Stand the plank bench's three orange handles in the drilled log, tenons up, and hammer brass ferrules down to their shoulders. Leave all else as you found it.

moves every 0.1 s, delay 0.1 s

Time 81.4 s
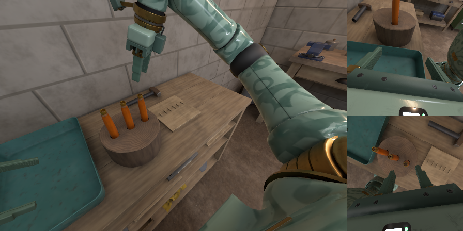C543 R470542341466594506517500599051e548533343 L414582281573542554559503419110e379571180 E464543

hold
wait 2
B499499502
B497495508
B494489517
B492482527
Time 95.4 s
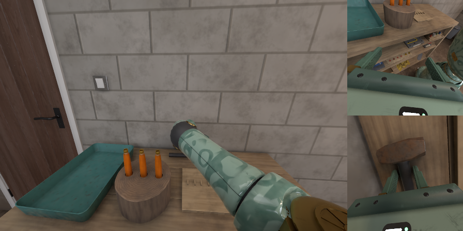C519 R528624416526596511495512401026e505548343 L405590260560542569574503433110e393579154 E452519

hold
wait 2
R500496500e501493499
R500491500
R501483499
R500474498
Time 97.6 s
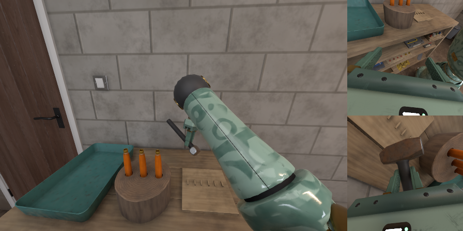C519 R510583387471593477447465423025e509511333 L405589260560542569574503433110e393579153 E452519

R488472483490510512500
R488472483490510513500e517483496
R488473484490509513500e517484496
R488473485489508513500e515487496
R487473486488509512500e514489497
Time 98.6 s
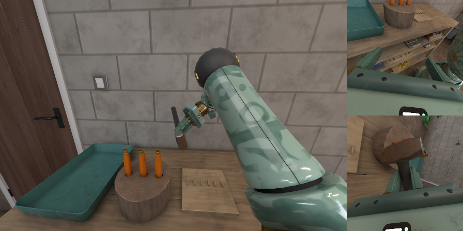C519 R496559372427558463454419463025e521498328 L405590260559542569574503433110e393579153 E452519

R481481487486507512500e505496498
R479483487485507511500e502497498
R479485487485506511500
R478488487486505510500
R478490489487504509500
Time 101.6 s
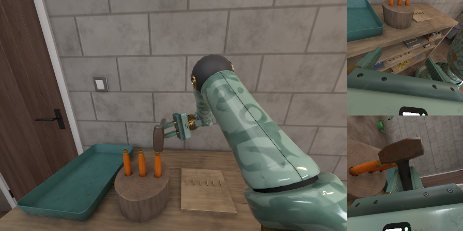C519 R479555362409513460481402510026e521501329 L405590260559542569575503433110e394579152 E452519

R506474492495500503500e508491495
R498571505524499491500e469535522
R497523506504500498500e493511509
R505425491474500510500e532468480
R505474492496500503500e508490494
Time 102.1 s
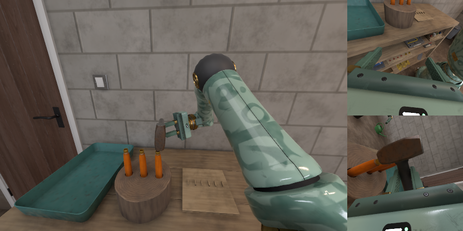C520 R481543360409504459485404522026e526495324 L406590259560542568574503433110e394579151 E452519

R497570505524499491500e470535521
R496524507504500498500e494511508
R506424491473500510500
R506473491495500503500
R498572505524500491500
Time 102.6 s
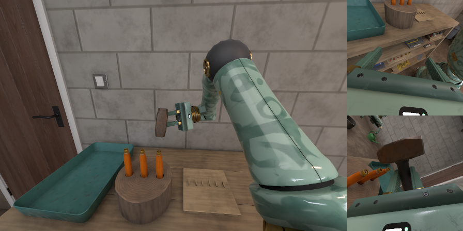C519 R480544361409507459485403518025e523496328 L405589260560542569574504433110e392579154 E452519

R497523506504500498500e493511508
R505426491475499509500e534467480
R505474492495500503500e510491496
R498571505523500491500e467535520
R497525506504500497500e491512508
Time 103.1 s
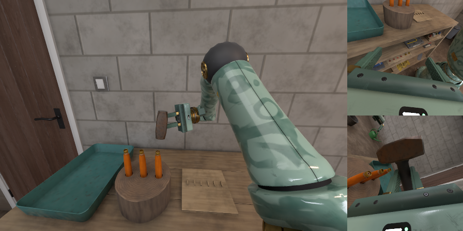C519 R478557364409516461481402505025e516503333 L405589260559542569574504433110e391580155 E452519

R506413489471500511500e537462475
R514400479473500511500
R512455483489499505500
R502493499
hold
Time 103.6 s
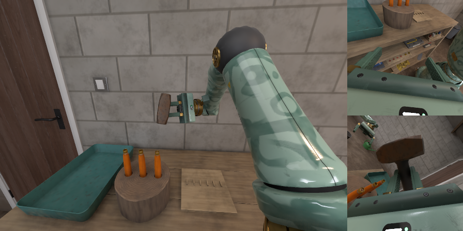C519 R482531359409495459490406532025e528491323 L405590260559542569575504433110e392579154 E452519

hold
hold
hold
R500499500
R500499500498500501500
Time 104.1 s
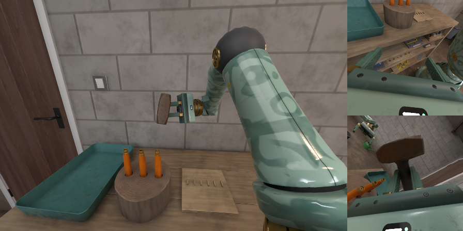C519 R482531359409496458490406532025e529491323 L405590260560542569574503433110e393579153 E452519

R501497498
hold
hold
hold
hold
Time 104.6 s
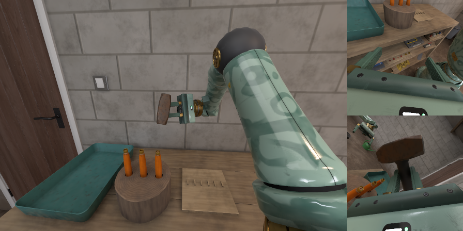C519 R482531359409495459490406533025e529491323 L405590260560542569574503433110e393579153 E452519

hold
hold
hold
hold
hold
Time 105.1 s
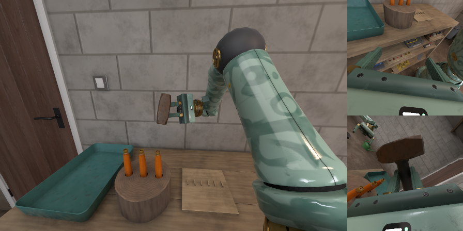C519 R482531359409495459490406533025e529491323 L405590260560542569574503433110e393579153 E452519

hold
hold
hold
hold
hold
hold
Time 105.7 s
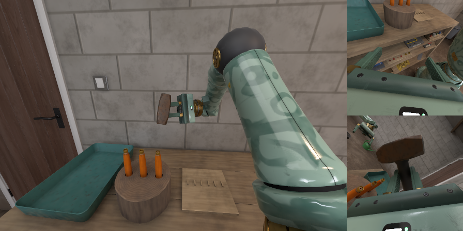C519 R482531359409495459490406533025e529491323 L405590260560542569574503433110e393579153 E452519

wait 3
R500497499499500500500
R497499499500499496500
R492512501504499491500
R483571513524500490500
R480612522537500491500
R497526506506500498500e492511507
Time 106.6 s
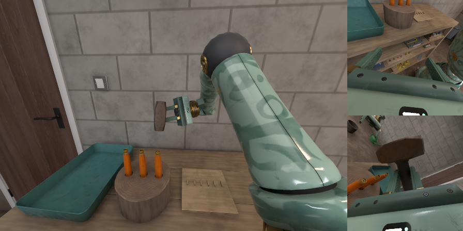C519 R476552363410516460479403509025e513503330 L405590260559542569575504433110e393579154 E452519

R515421483473500505500e534462478
R508473490495500502500e509488494
R491572511524500495500e469538521
R493526509504500499500e493511507
R511424487474500506500e534463478
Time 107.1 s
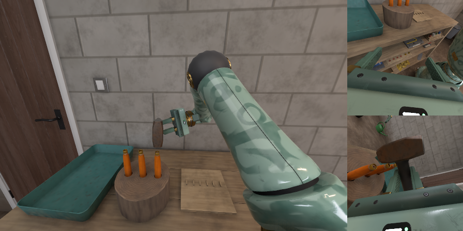C519 R475560364410520462477403503028e515502329 L405590260559542569575503433110e393579153 E452519

R509471489494500503500e510488494
R496568506524499496500e471538522
R496524507504499499500e492513509
R508427491473500505500e531464478
R506473492494501502500e509488494
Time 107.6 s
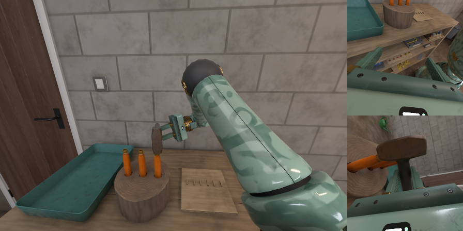C520 R477551362410514459479403513027e521495323 L406590259560542568575502433110e394579151 E452519

R496567506524500496500e471537521
R498521505504500499500e493512508
R508429490474499505500e532465479
R505475493494500502500e509490495
R495568507524500496500e471537521
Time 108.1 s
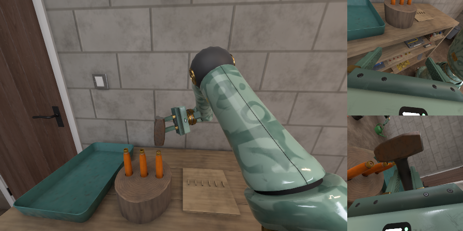C519 R479540360409509459481404521026e520496324 L406590260560542568574503433110e394579152 E452519

R497523506504500499500e492512508
R509426489473500505500e533464479
R507473492494500503500e510489495
R495569507524500496500e470538522
R496524507504500499500e492512508
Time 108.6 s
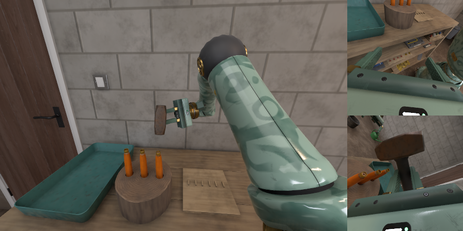C519 R477551363410516460479403509025e512503331 L405589261559542569574504433110e392580155 E452519

R508427490473500505500e533464479
R507474492494500502500e510489495
R495569507525499496500e469539522
R496523506504500499500e492512508
R508428489473500505500e532465479
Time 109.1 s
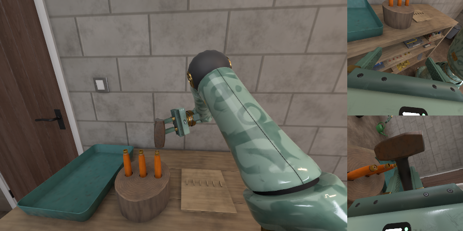C519 R475560364410520461477403501027e513502330 L405590260559542569575504433110e392580154 E452519

R507473491493500502500e510489494
R496568507524500496500e470538521
R497522507504500499500e493512509
R510415487469500506500e538459475
R518403477470500507500
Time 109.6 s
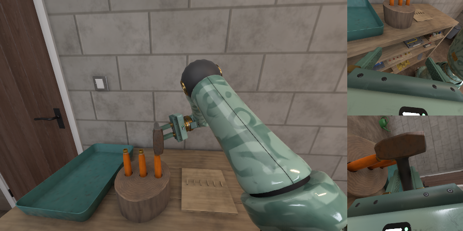C520 R478550361410514459478403514027e522494322 L406590259560542568575502433110e394579151 E452519

R514454483
hold
hold
R496501500497500500500
R498510498501500500500
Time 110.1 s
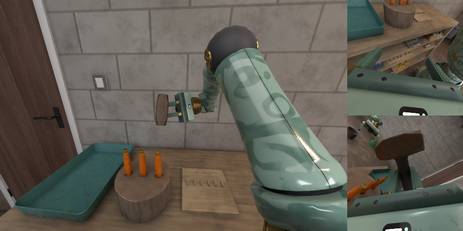C519 R480532358410504457481407531025e524491321 L406590260560542568574503433110e393579153 E452519

R489566517520501497500
R482614535536500494500e457562539
R494539513509500498500e488520513
R513422476472500504500e530457474
R511453481490500502500e514474484
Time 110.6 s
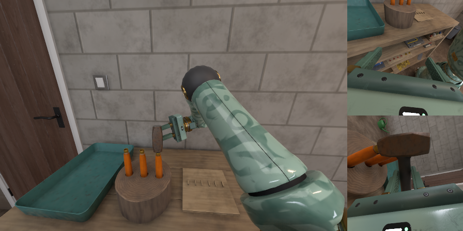C520 R477553364410514459479403514028e519497325 L406590259560542568574503433110e394579152 E452519

R493564515523500497500e475539522
R490556520514500498500e483530519
R507442487477499504500e525466479
R513438477483500503500e522467481
R500541505519500498500e482528516
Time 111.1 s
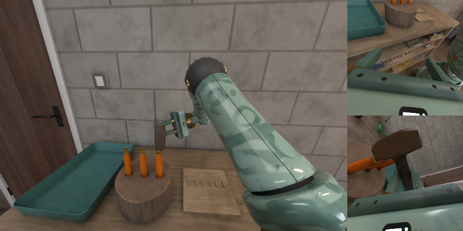C520 R479543361409508458481405524026e522495323 L406590259560542568574503433110e395578151 E452519

R493564519520500497500
R500467496484499502500
R510430478477499503500
R502517499510500499500
R494571518524500497500e475542526
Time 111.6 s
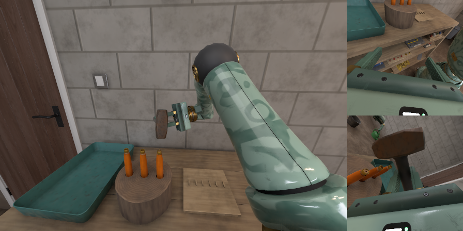C519 R478544362410511459480404520025e516501329 L406589260560542569574504433110e393579154 E452519

R499492503492500501500
R511423478472500503500
R504490492502500501500
R494572516525499496500
R496516509500499499500e498507505
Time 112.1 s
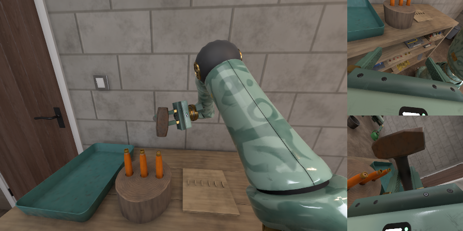C519 R476554365410516460479403508025e511507334 L405589261559542569574505433110e391580156 E452519

R510411477468500505500e535450468
R517404466472501505500e533452467
R513456478488500502500
hold
hold
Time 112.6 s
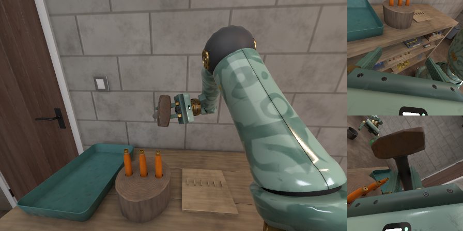C519 R480533358409504458481407532025e521492323 L405589260559542569574504433110e391580155 E452519

R497499502
R503494496
R500496500499499498500
R492511509503499495500
R481567524522500496500
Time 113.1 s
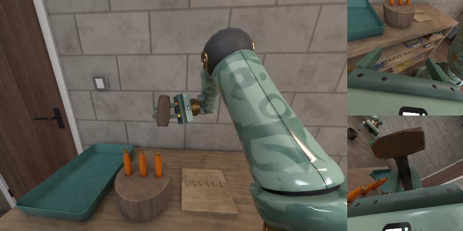C519 R479534359410506457479408532025e520493323 L405590260559542569574504433110e393579154 E452519

R477611533538500498500
R495536510510500499500
R516423477472501500500
R512454482489500501500e517473486
R491564514524500500500e478539521
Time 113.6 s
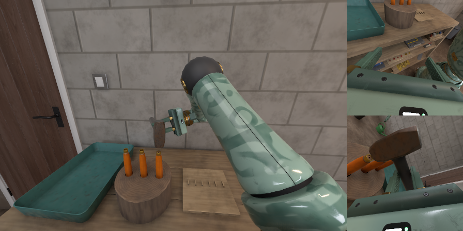C519 R476541362410512458478405522026e515498326 L405589260560542569574504433110e393579153 E452519

R489556519515500499500e482530517
R509442487477500500500e523465479
R515438477482499500500e521465481
R498541503519499500500e482529516
R492564518521500500500
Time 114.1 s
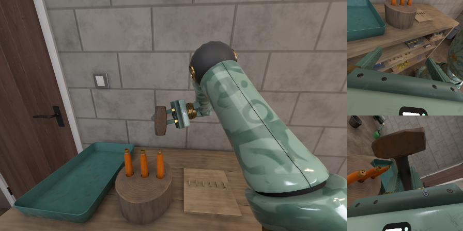C519 R476546364410515459477404516026e512504330 L406589260559542569574504433110e392579155 E452519

R502469497484500499500
R512431479477499499500
R501516498510500500500
R492570516524500501500e474545525
R500491502491500500500e508493497
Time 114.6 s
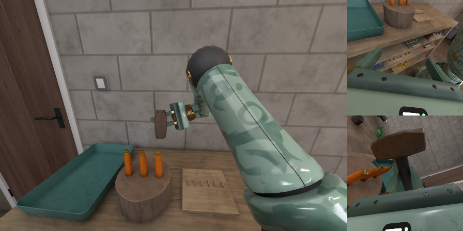C519 R473557367410521461476403503026e508508333 L405589261559542569574505433110e391580156 E452519

R513424479472499499500e530455475
R504492492503500501500e499499499
R492572515526500500500e472546525
R496516509501500499500e496508505
R513411479467500500500e534449470
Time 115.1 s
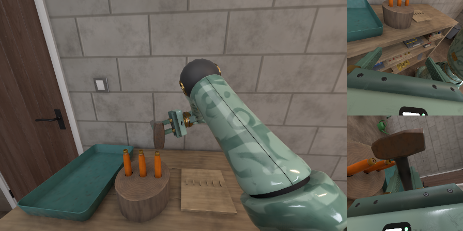C519 R473561367410520462477403502028e511505330 L405590260559542569575503433110e392579153 E452519

R520406467472500501500e533451468
R515456479
hold
hold
R497499501498499500500
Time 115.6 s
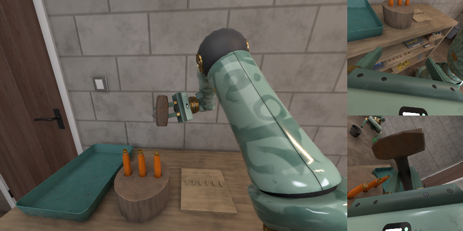C519 R478534359410509457476408530025e519492321 L405590260559542569575503433110e393579153 E452519

hold
R504496497
R503501501500500499500
R506505502503498498500
R513510503507496497500
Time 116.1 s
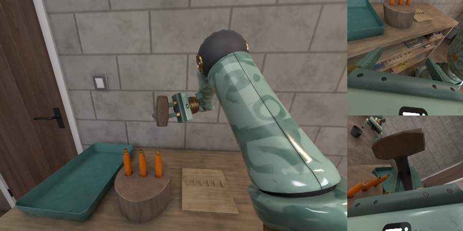C519 R479535360411511456474408528025e521493322 L405590260560542569574503433110e393579153 E452519

R518515506511494495500
R519519508513493493500
R519521508513493492500
R518521507513493492500
R517521508514492492500
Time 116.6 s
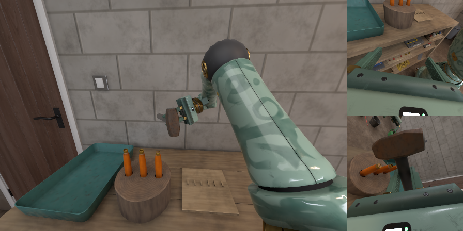C519 R488546364419532451462407501025e524496327 L405590260560542569574503433110e393579153 E452519

R516522509513492492500
R516523509513492491500
R515523509513491490500
R514523510512491490500
R514523511512491490500e491510505
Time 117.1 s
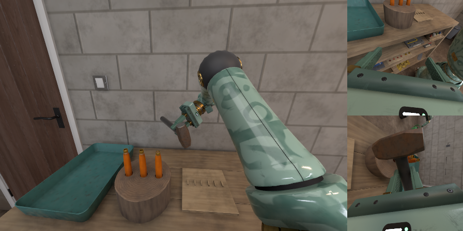C519 R496559370434558451451418469025e521501331 L405590260559542569574503433110e393579153 E452519

R514524511512491490500e490509503
R514523511512491490500e490509503
R513523513512491490500e488511503
R513523514512490490500e488511502
R513523514512490489500e487512503
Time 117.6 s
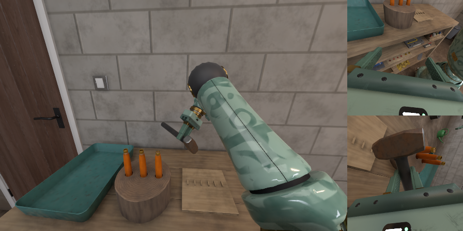C519 R503574378454579459447439442025e515507333 L405590260559542569574503433110e393579153 E452519

R514522515511490489500e487513502
R513522516511490489500e488513502
R513522517511490490500
R514521518511489490500
R514520519511489489500
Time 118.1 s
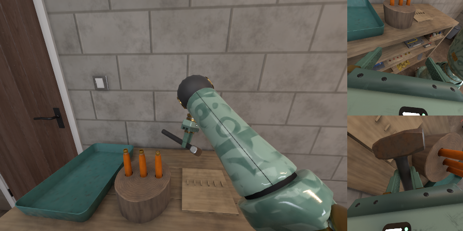C519 R509589387476593473452464420026e509515335 L405590260559542569574503433110e393579153 E452519

R514520520512489489500
R514521521512488489500
R514520521511489489500
R515519523511489489500
R515518524511488489500e494516503 Le500500501
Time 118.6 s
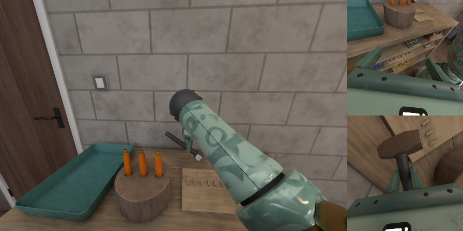C519 R516602399496600491467491406026e504525337 L405590260559542569574503433110e393579153 E452519

R515518525512487489500e496515502
R515517525511488490500
R515517524510489491500
R513518521509490492500
R509517514507493494500
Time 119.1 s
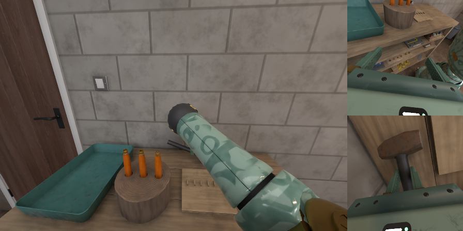C519 R522615413511599513489514402025e503535340 L405590260559542569574503433110e393580153 E452519

R505515506504497496500
R503512501501499497500
R502515500
R503513500
R503509499
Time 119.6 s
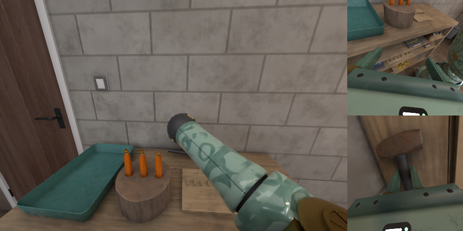C519 R524623417516597519495520402026e503542341 L405590260560542569574503433110e393580154 E452519

R502503498
hold
hold
R502501498499501501500
R502504498501501501510
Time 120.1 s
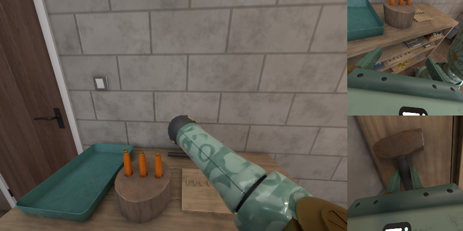C519 R524624417516597519495520402025e503542341 L405590260560542569574503433110e393580154 E452519

hold
hold
hold
hold
R502503497499500500491
hold
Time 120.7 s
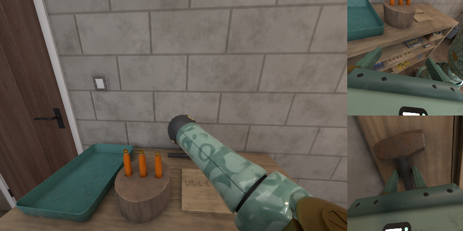C519 R524624417515597520495521402034e503542341 L405590260560542569574503433110e393580154 E452519

R502503499
R502502499499501500514
R502500499499501499500
R503499497498501498500
R507495496496501495500
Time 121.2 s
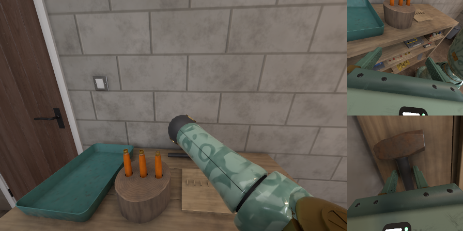C519 R524624417516597519495520402040e503542341 L405590260560542569574503433110e393580154 E452519

R509491496495501493500
R508492497495501494500
R506495498497501495500
hold
R501499499499500499500
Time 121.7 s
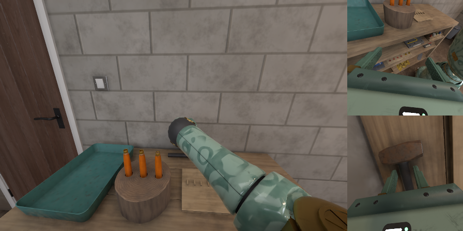C519 R528621415526596512495514401040e503545341 L405590260559542569574503433110e393579154 E452519

hold
hold
R501501500
R501503501500499500500
R500506502
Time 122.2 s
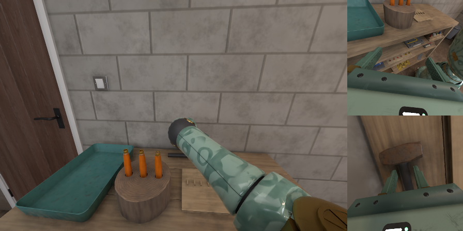C519 R528622415526596512495513401040e503545342 L405590260560542569574503433110e393580154 E452519

R500507503500498500500
R501506503
R501504501500499500500
R500502500
hold
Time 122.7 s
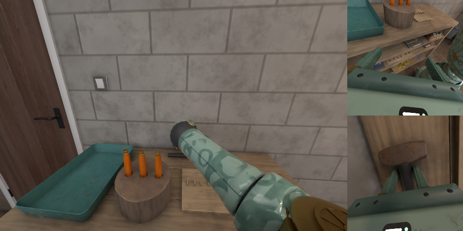C519 R528625417526596512497513401040e505548343 L405590260560542569574503433110e393580154 E452519

R500501500
R500501500500500500460
hold
hold
hold
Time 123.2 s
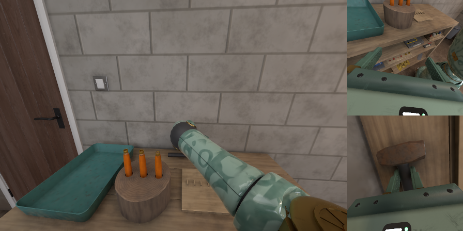C519 R528625417526596512497513401026e505548343 L405590260560542569574503433110e393580154 E452519

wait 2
R500496501
R500492501
R500483500
R500475498500500500500
R497471493499503502500e497478497
R493469488498506504500e496475496
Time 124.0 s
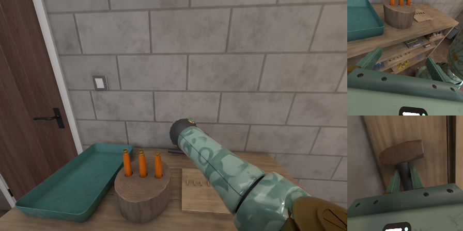C519 R527617415524596511495512401025e504542342 L405590260560542569574503433110e393579153 E452519

R488470481496509506500e494475494
R486471476494511508500e495476493
R485474474494513509500e498474493
R485474475494513510500
R485473475493513510500
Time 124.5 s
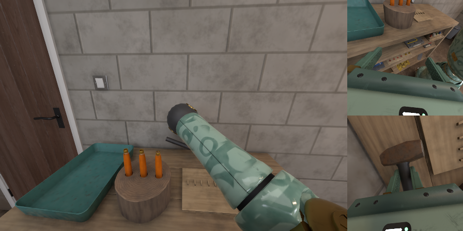C519 R521605405511599499476501403025e503528338 L405590260560542569574503433110e393579153 E452519

R485473476492512510500
R486473477492512511500
R487473478492512511500
R487472479492512511500
R487472480492511511500
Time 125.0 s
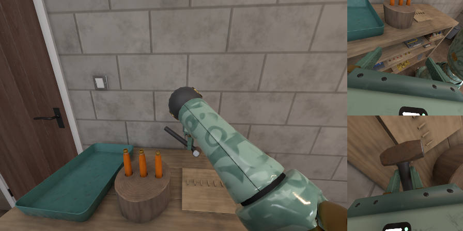C519 R514593393489598484457481412025e505517334 L405590260560542569574503433110e393579153 E452519

R487472481491511512500
R488472481491511512500e514480495
R488472482491510512500e515481496
R487472483490510512500e514484496
R487472484490510512500e512486496
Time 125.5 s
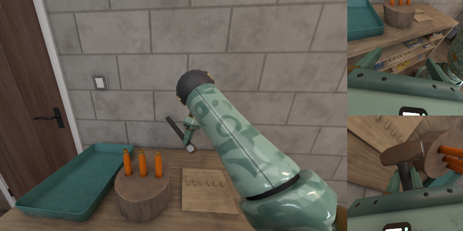C519 R508579384464590474447457427025e511507332 L405590260560542569574503433110e393579153 E452519

R487473484490509513500e514486496
R487473484489509513500e514487496
R487474485489509512500e513488496
R486474486488509512500e513489496
R485475486488508513500e512491496
